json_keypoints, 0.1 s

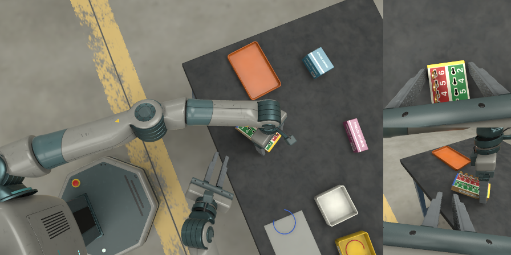R 653 6 130, 60 55 -58, 67 -74 -1, 23. L 857 -15 23, 16 -32 -93, -89 -46 0, 98. Camera 569 43 1038, 5 10 -99, 91 -42 0
{"right": {"points": [581.3, -60.5, 200.2, 638.2, 22.1, 130.7, 667.3, -9.9, 130.1]}, "left": {"points": [837.1, 22.9, 135.1, 804.3, -42.4, 23.1, 909.2, 11.7, 23.1]}}

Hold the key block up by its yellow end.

{"right": {"points": [581.4, -60.5, 200.3, 638.1, 22.1, 130.7, 667.3, -9.8, 130.1]}, "left": {"points": [837.0, 22.3, 132.9, 804.5, -43.0, 20.9, 909.4, 11.1, 21.0]}}
